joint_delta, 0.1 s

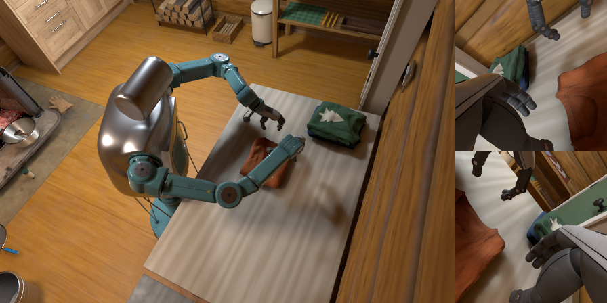R joints 83 14 -62 61 74 -66 -30, 653 -42 116, 12 -5 -99, 40 92 0, 48, tips 15 15 124, 21 78 125, 4 78 125. L joints 80 36 -74 109 42 -82 65, 558 123 96, 0 0 -100, -100 7 0, 51, tips 15 -14 124, 21 -81 126, 4 -79 125. Torso joints 245. Base. Camera 479 -741 1223, -9 55 -83, 99 0 -11

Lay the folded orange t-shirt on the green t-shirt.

R496484506479522493464501t500500500i500500500m500500500 L496462495519465407602485t501487499i500509499m500505499 B500500500
